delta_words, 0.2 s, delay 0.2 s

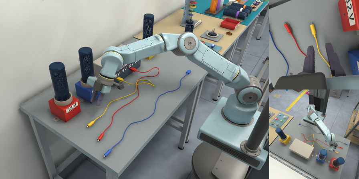R -135 678 755, -32 87 -38, -76 0 65, 23. Camera 773, 2 63 78, 100 -3 0

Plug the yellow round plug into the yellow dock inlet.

R left 13 down 35 near 28 ccw 4
